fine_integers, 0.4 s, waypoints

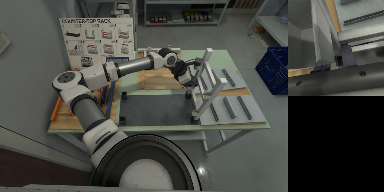R 682 -234 935, 4 -71 -70, -100 -5 0, 20. Base. Head 2 56. Camera 242 2 1454, 56 2 -83, 3 -100 0
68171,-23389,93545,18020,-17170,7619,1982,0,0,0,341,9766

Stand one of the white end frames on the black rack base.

68066,-23305,92659,18011,-17106,7483,0,7,-17,0,341,9766
